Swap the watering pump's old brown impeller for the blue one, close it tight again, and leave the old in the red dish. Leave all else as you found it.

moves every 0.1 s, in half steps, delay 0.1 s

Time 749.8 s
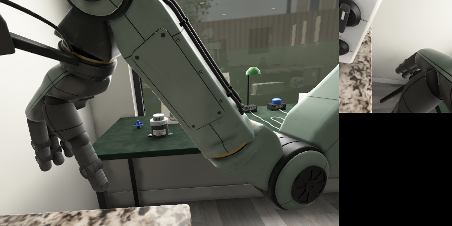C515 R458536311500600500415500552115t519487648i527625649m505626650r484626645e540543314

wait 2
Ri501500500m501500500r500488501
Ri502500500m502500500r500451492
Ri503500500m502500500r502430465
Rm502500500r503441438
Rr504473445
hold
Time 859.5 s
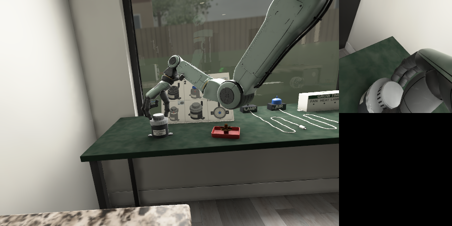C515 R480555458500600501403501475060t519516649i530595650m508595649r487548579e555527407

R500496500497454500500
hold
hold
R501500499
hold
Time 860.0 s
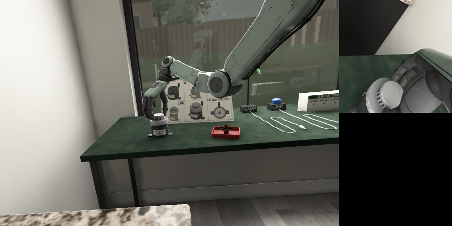C515 R480555458500600500424500436060t519516649i530595650m508595649r487548580e549519415

hold
R500502500
hold
hold
hold
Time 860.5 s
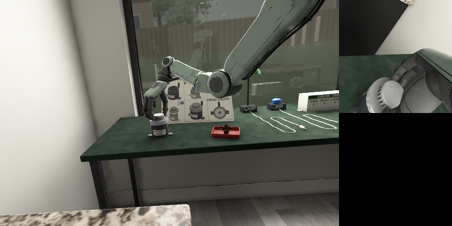C515 R480555458500600500423500436060t519516649i530595650m508595649r487548580e549519415

Rt500504500i500496500m500497500
R500500500500504500500t500505500i500495500m500496500
Rt500505500i500495500m500496500
R500500500500504500500t500504500i500495500m500496500
R500500500500506500500t500499500i501500500m500496500
R500500500500514500500i500501500m500496500
R500500500500544500500t501501500i500499500m500501500
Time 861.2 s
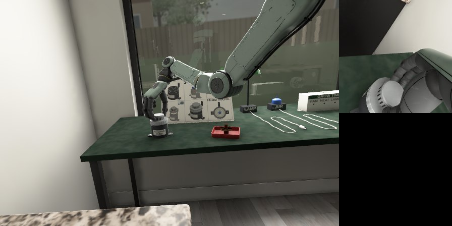C515 R480555458500600500421500439051t519520649i531590650m508590650r487548580e550520414

R500500500500572500500t502516498i499492499m500495499r500500498
R501500499500584500500t503531493i499485497m499488496r500500496
R501500499501584501500t504540488i498480495m499483494
R499500499501582501500t506538489r500500496
R497498497501580499500t507539489i497479496m500483495r500500497
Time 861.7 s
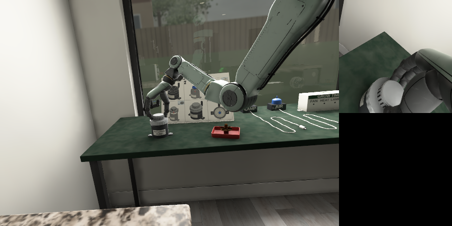C515 R481556458500600499400500497046t517523648i531589650m508587649r487548577e558531401

R497498497501576499500i497479495r500500497
R496498499501574501500t508539488r500500497
R497500497501576501500t508540488i498480495r500501497
R496500499501576499500
R496500499501574499500r500501497
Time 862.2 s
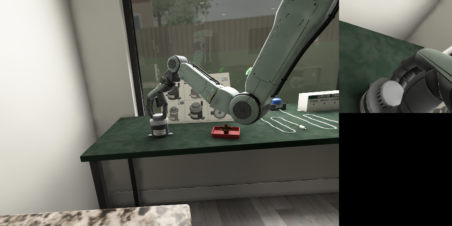C515 R481556458500600499424501565045t516523649i531588650m508586649r487549572e561537388

R493500499501576499500
R493498499501570499500
R493498499501556499500t510540488r500502498
R493498501501548499500
R493498501500546500500
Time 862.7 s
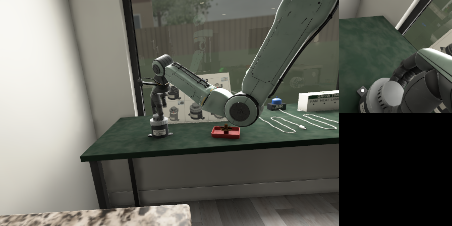C515 R481556458500600499480501598045t515523648i531588650m508586649r487550568e554536385

R493498501500544500500
R493498501500544500500
R492498503500546500500t511540487
R492498503501546499500
R492498503501534499500
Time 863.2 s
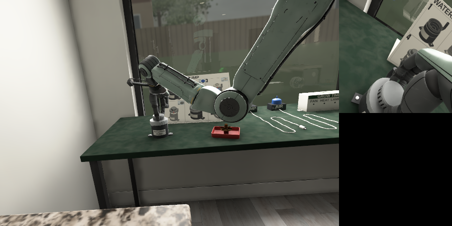C515 R481556458499600499523501597045t516523648i531588650m508586649r487551567e546532386

R492498503500516500500
Rt512540488i497480495m499483494
hold
hold
R493498504500502500500t507521496i499489498m500491498
